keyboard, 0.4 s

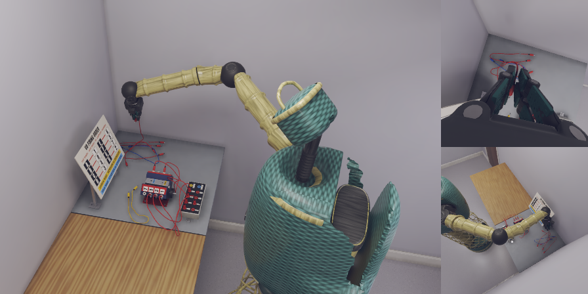R -336 1209 1644, 0 90 43, 99 7 -14, 10. Base. Camera 1534, 5 65 76, 100 -8 0

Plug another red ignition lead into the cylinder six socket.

> r105 s25 i10 l3 x10
